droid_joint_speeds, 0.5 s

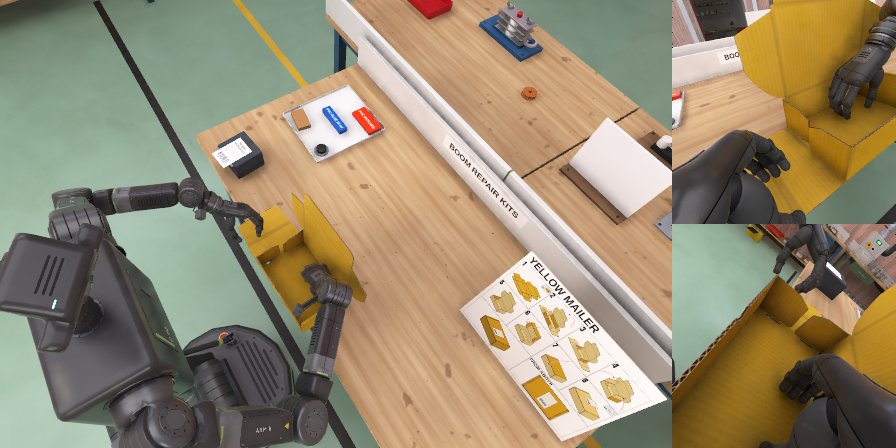R joints 39 18 -56 80 68 -64 -48, 427 3 817, 1 0 -100, 3 100 0, 57, tips 17 9 124, 21 81 124, 4 80 124, -13 82 122, -27 84 109. L joints -19 49 -4 114 72 -40 3, 334 248 854, -3 -50 -87, -97 22 -9, 46, tips 15 -16 125, 21 -77 126, 4 -77 125, -12 -78 122, -27 -80 109. Torso joints 375. Base. Camera 243 -389 2060, 26 39 -89, 85 -53 1

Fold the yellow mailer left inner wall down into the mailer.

[0.00, 0.00, 0.00, -0.01, 0.00, 0.01, -0.01, 0.56, 0.000, 0.000, 0.000, 0.000, 0.000, 0.000, 0.000, 0.000, 0.000, 0.000, 0.000, 0.000, 0.000, 0.000, 0.000, -0.10, 0.09, 0.19, -0.12, 0.71, -0.13, -1.37, 0.52, 0.000, 0.000, 0.000, 0.000, 0.000, 0.000, 0.000, 0.000, 0.000, 0.000, 0.000, 0.000, 0.000, 0.000, 0.000, 0.003, 0.000, 0.000, 0.000]
